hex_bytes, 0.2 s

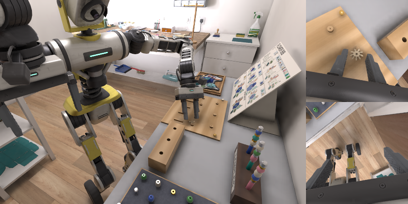R -227 220 272, 0 100 0, -73 0 -68, 110. L 160 421 521, 8 79 -61, -97 -9 -24, 39. Base. Camera 457, 0 56 83, 100 0 0

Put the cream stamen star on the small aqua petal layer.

8008008008008008000007FF80386E800800800A5F800800800
